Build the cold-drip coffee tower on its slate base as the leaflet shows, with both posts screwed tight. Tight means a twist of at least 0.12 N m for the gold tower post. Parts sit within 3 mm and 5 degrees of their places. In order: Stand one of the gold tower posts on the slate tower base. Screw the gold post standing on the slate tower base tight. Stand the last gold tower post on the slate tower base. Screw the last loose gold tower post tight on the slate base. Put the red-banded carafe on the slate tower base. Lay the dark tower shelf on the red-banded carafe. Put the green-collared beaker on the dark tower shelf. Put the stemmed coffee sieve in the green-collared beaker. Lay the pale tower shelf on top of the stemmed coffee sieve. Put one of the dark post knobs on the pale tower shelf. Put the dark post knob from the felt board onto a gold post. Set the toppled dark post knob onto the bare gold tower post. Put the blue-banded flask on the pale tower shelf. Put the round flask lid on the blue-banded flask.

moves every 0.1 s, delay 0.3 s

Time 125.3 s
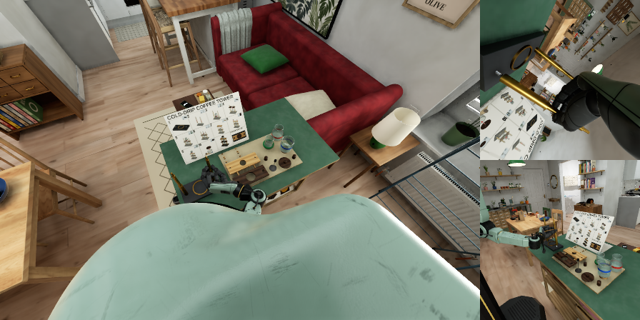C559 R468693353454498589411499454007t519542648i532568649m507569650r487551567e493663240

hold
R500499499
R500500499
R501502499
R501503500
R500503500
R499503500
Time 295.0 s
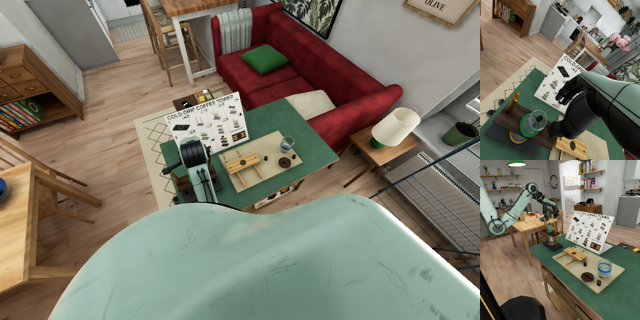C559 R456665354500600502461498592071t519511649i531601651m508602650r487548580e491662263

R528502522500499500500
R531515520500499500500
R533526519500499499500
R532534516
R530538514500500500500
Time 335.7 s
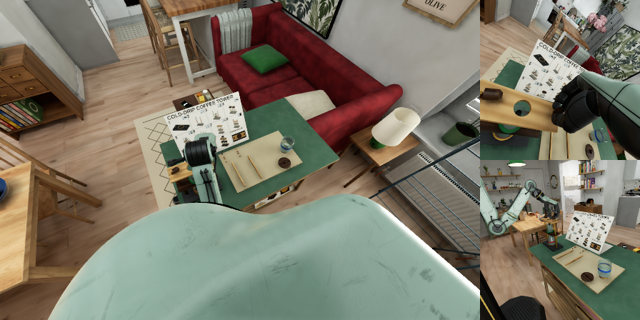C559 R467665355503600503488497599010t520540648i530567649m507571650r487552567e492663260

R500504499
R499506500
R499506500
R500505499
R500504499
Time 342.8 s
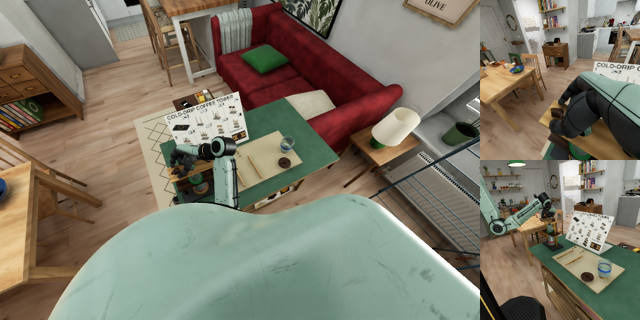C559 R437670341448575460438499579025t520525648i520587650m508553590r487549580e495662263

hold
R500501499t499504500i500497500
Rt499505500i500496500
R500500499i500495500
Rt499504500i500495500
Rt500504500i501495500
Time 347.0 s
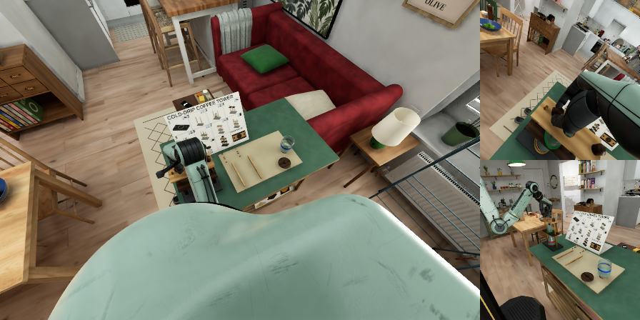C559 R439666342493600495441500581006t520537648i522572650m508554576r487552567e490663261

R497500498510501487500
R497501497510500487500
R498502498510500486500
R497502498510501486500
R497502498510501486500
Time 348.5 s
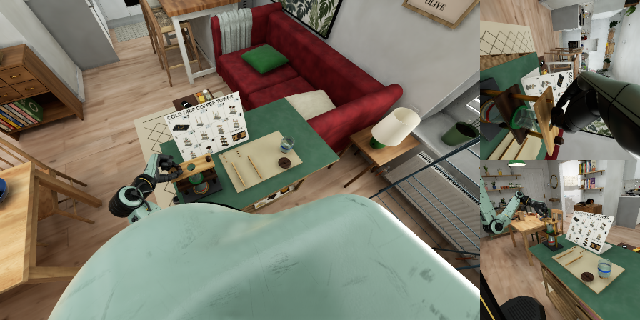C559 R438667341562565544444497583007t521537648i522572650m508554576r487552567e488663251

Rt501508498i500493498m500500499
Rt501507498i501494498
R499499500i501493498
R496495498
R492492496
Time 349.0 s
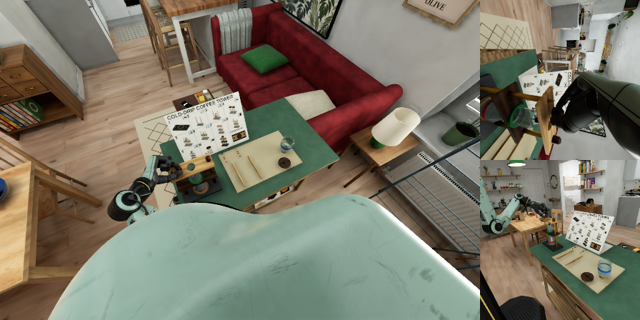C559 R438667341563562546443497582007t521537648i521572650m508554575r487552567e488663251

R489494495
R487498495
R488500496499501500500
R490502496
hold
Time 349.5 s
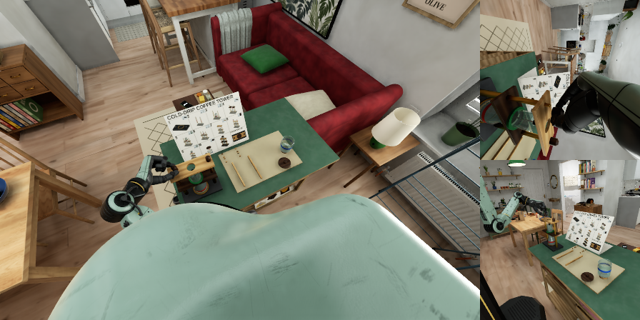C559 R433665339563563546443497582007t521537648i521573650m508554575r487552567e485663253

R499500499
hold
hold
hold
R499501500
R500502500
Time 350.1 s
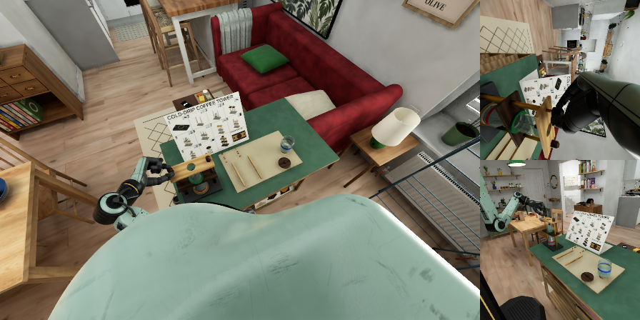C559 R431665338564563545444498583007t521537648i521573650m508554575r487552567e483663253

R500503500
R500503500
R500503500
R500503500
R500503500
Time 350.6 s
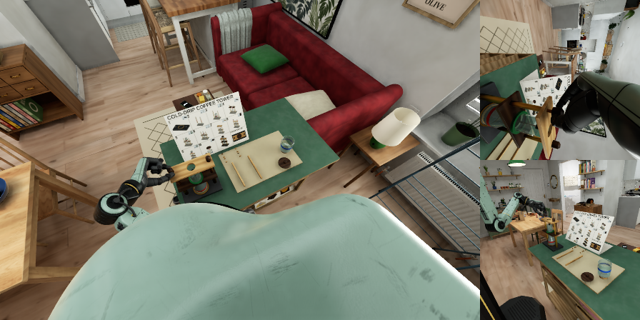C559 R430666338564563545444498583007t521537648i521573650m508554575r487552567e483663253

R500504500
R500504500
R500504500
R500504500
R500503500
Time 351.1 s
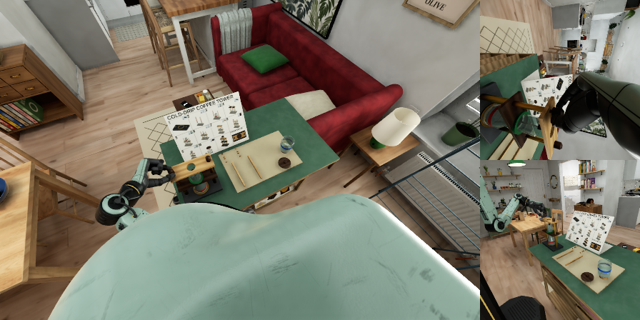C559 R430668338564563545444498583007t520537648i521572650m508554575r487552567e484663253

R500502500
hold
hold
Rt500505499i501494498
Rt500502500i500498500
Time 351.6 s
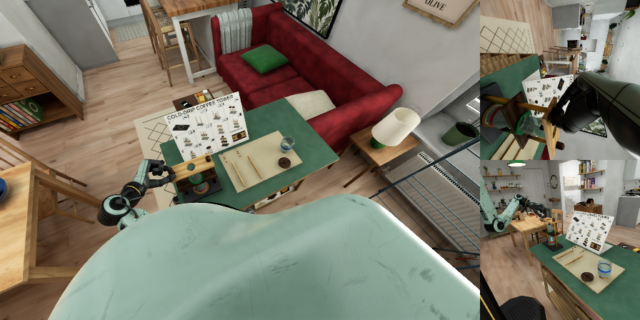C559 R430670338564563545444498583007t520537648i521572650m508554575r487552567e484663253

Rt500499500i500501500
hold
Rt500499500i500501500
Ri500501500
Rt500497500i499503500
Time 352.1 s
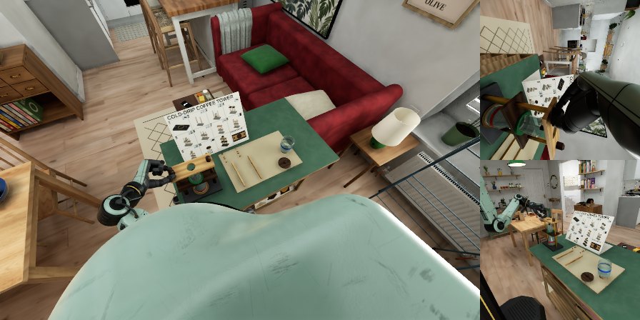C559 R430670338564563545444498583010t520535649i521574650m508554575r487552567e484663253

Rt500493500i499508500m500498503r500498503
Rt500491500i499510500m500499505r500497507
Rt500494500m500499510r500497508
Rt500498500m500499508r500499507
Rm500498505r500500505
Rm500499504r500500504
Rm500500503
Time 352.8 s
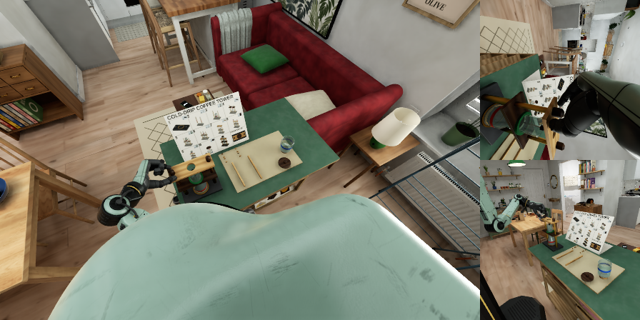C559 R430670338564563545444498583023t520526649i520585650m508552583r487549575e484663253

hold
Rm500501502
hold
hold
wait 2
R496492497
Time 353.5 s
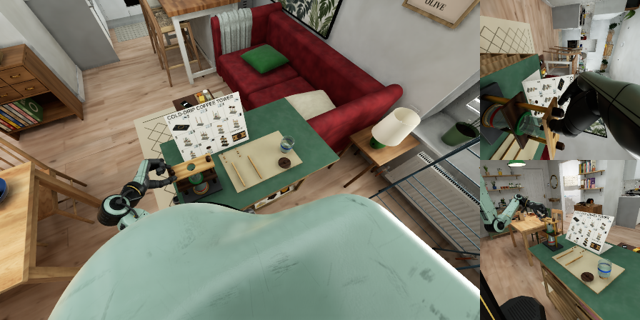C559 R430670338564563545444498583023t520527649i520585650m508552589r487549580e484663253

R492483495
R490480494
R491482494
R495489496
hold
hold
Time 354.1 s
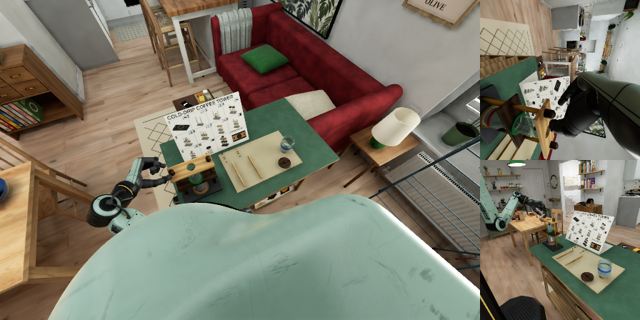C559 R427662335563563545444498583023t520527649i520585650m508552589r487549580e480662254

hold
Ri500501500
Rt500496501i500506501m499501505
Rt499484502i502517502m498504523
Rt500472501i505529501m497528549
Rt500468498i508527499m499564552
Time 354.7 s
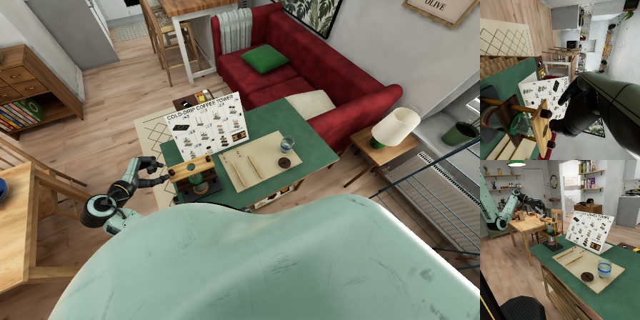C559 R426661335564563545444498583023t520527649i520585650m508552589r487549580e479662254

Rt500476497i505519497m501561533
Ri506511497m502541510
Rt500495499m502519501
Rm501509500
hold
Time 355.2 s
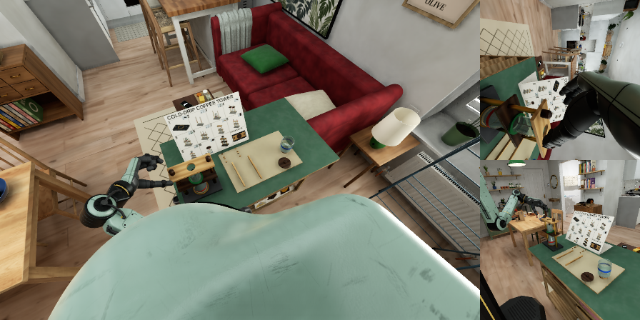C559 R426661335564563545444498583102t519492649i527619651m506607649r487549580e479662255

R502500501t500502500i500495501m500499499
R510500506499500502500t500505501i500491501m500495500
R520500511497500504500t500508501i500489501m500492500
R531500517496501505500t500509501i500490500m500490500
R539501521495501507500t500506500i500496500m500490500
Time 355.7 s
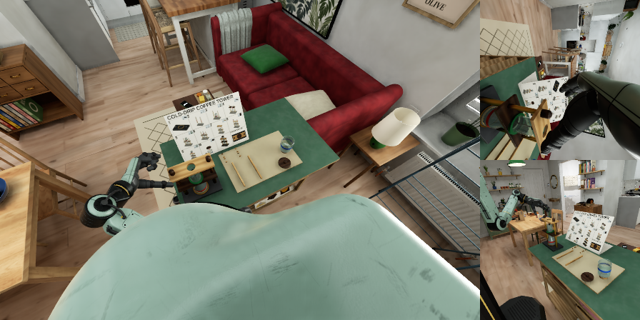C559 R427661335563563545444498583115t519489648i531622650m508624650r487549580e480662254

R543502522495501508500t500504500i500497500m500495500
R545502522496501507500t500505500m500496500
R544502521497502506500i500498500m500499500
R543503520497503506500t500501500i500499500
R543505519498503506500t500501500m500499500
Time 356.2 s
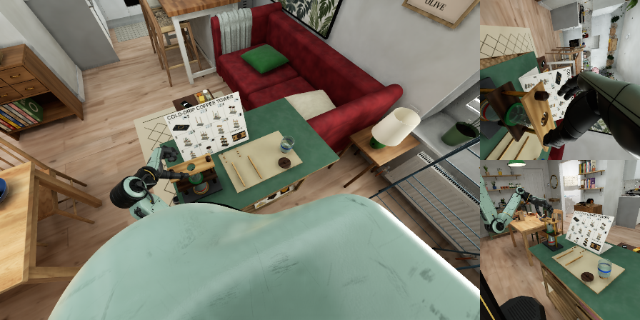C559 R446662346555574537446499584093t520499649i531611650m508612650r487549580e489663253

R544506519499503506500
R544507519499504506500
R544507519499504506500
R545508520499504506500
R546509521500505506500
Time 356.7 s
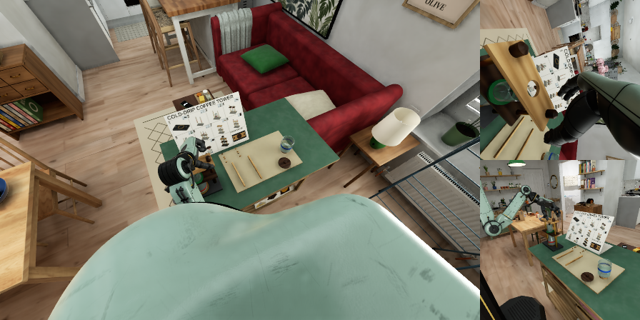C559 R471665357547583530450497587088t520502649i531610650m508610650r487549580e494664251

R546510522501505506500
R546511523501504506500
R546511523501504506500
R545512523502504506500
R545513524502503506500
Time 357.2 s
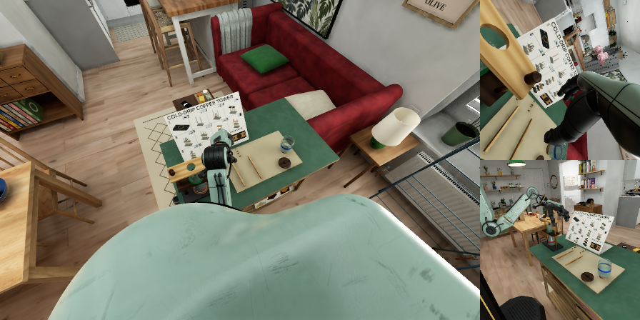C559 R496671368538589526458492591088t520502649i531610650m508610650r487549580e496663255

R544513525502503506500
R544514525503503507500
R544515525503503507500
R543515525502503507500
R543515525502503507500
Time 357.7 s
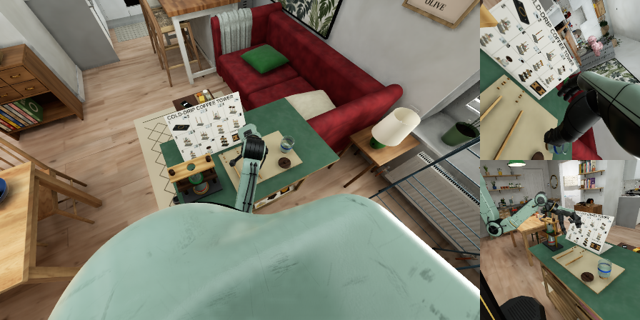C559 R519677380529592525465485593088t520502649i531610650m508610650r487549580e500662263

R543516525502503507500
R543517524502503507500
R542518523501503507500
R540519522500503508500
R537519520500504508500
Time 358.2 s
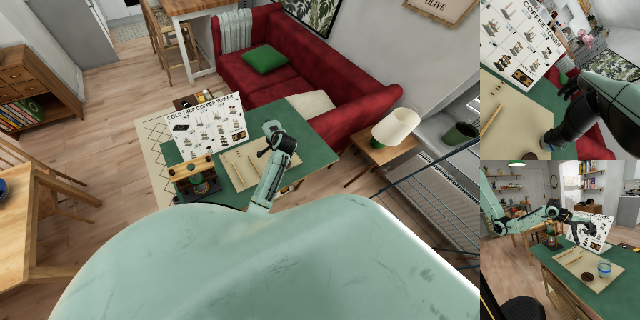C559 R543686394516595528473477594088t520502649i531610650m508610650r487549580e510658276

R534518517499504508500
R530517514498503507500
R522513511497503505500
R513509507498502504500
R505505503
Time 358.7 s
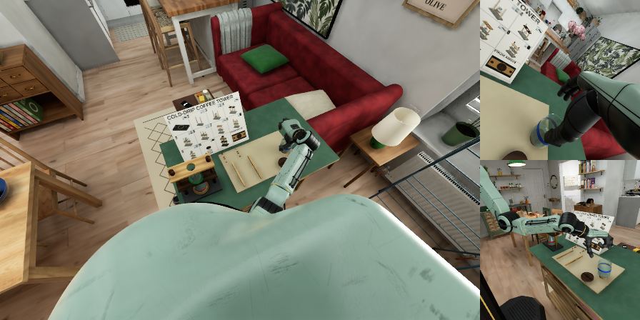C559 R566697406501597526484474595088t520502649i531610650m508610650r487549580e528646293

hold
hold
hold
hold
hold
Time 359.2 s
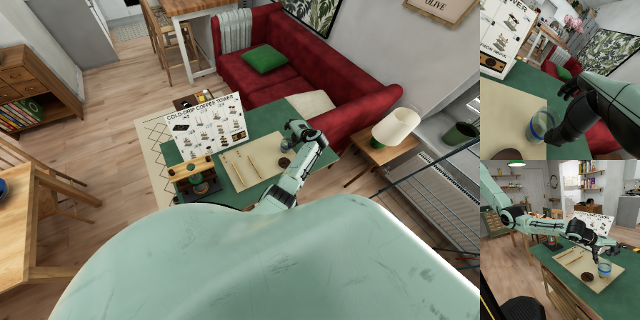C559 R571701409497597524487476596088t520502649i531610650m508610650r487549580e532643297

R499500501
R499500501
hold
hold
R500508499
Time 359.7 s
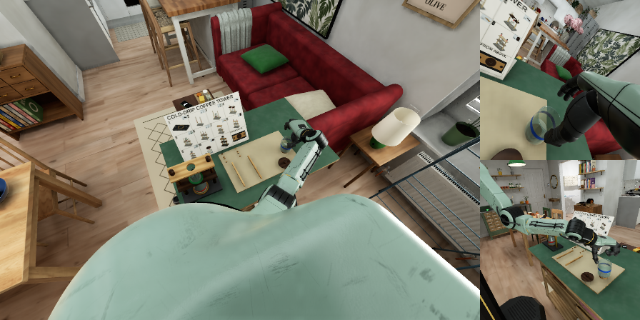C559 R571701409497597524487476596088t520502649i531610650m508610650r487549580e532643297

R500517499499501500500
R500519499
R499517499500500500500
R499515499
R500513499
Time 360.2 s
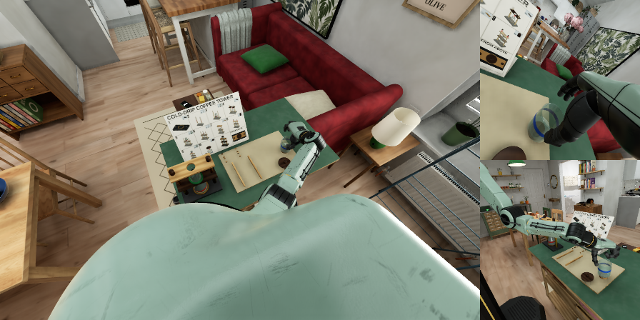C559 R571706409497597523488477597088t520502649i531610650m508610650r487549580e532642298

R500511500
R500509500
R500505500
hold
hold
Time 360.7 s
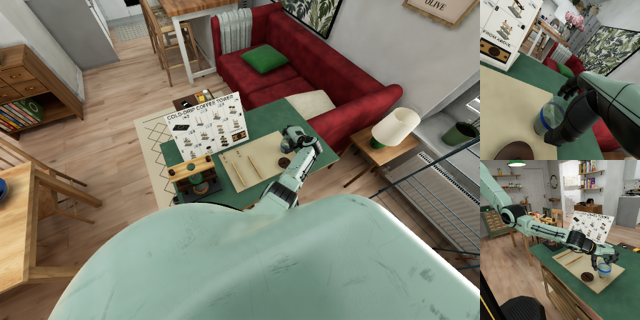C559 R571714409497597523488477596088t520502649i531610650m508610650r487549580e533641299

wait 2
Rt500503500i500497500m500497500
Rt500505500i500496500m500495500
Ri500496500m500495500
Rt500504500i500496500m500495500
Rt500504500i500495500m500495500
Rt500504500i500495500m500495500
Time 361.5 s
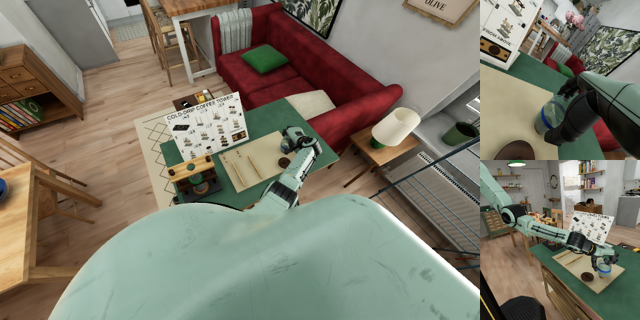C559 R571714408497597523488477596081t520506649i531606650m508606650r487549580e533641299

Rt500504500i500495500m500495500
Rt500504500i500495500m500499500
Rt500504500i500495500m500501500
Rt500502500i500499500m500498500
Rt500508500i500497500m500495499r500500498
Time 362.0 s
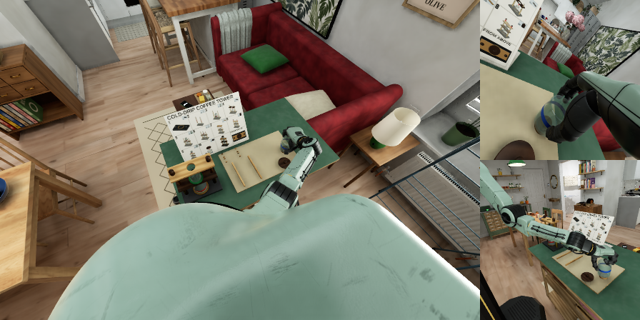C559 R571714408497597523488477596069t520511649i531599650m508599650r487549580e533641299

Rt501513500i499494500m500492499r500500496
Rt501516499i499493500
Rt501516499i499492499m500492499r500500496
Ri500492499r500500497
Rr500500497
Rr500501497
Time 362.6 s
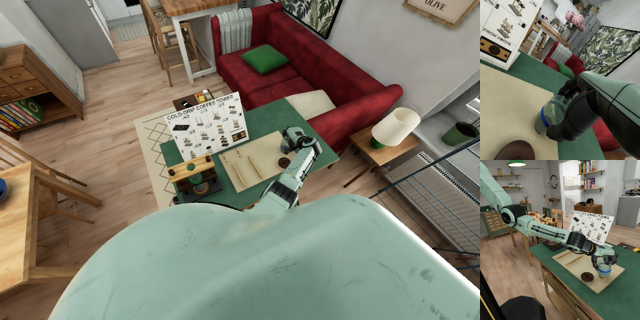C559 R571714408497597523488477596066t519513649i531598650m508598650r487549576e534641299

R500495500
R500487500r500501497
R499479500
R498474499r500501497
R492470497500499500500
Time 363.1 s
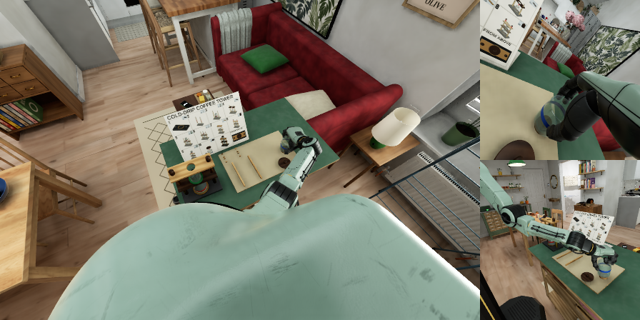C559 R571713408497597523488477596066t519513649i531597650m508598650r487550571e533641298

R484466495500497501500
R475463492500495501500
R468464489500493500500r500501499
R464465487500493500500
R462466486499493501500
